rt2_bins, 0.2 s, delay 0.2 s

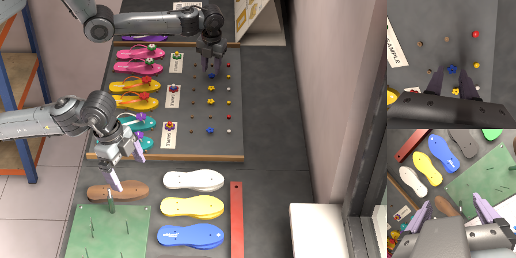R 545 -89 1005, 24 8 -97, 1 -100 -8, 94. L 428 563 853, 0 0 -100, 99 13 0, 35. Base. Camera 1195 -847 2080, -37 62 -69, 87 50 -1

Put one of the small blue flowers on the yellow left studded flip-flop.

0 128 128 128 128 128 128 0 128 128 122 128 128 128 159 128 128 128
